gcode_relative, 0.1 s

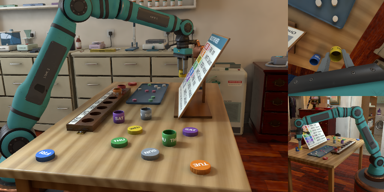R 829 312 840, 0 0 -100, -34 94 0, 37. Camera 489 -1068 1091, 9 96 -26, 99 -10 -3

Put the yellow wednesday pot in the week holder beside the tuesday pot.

G91 G1 X-18.4 Y-12.3 Z7.7 A0.0 B0.0 C0.0 S27.6
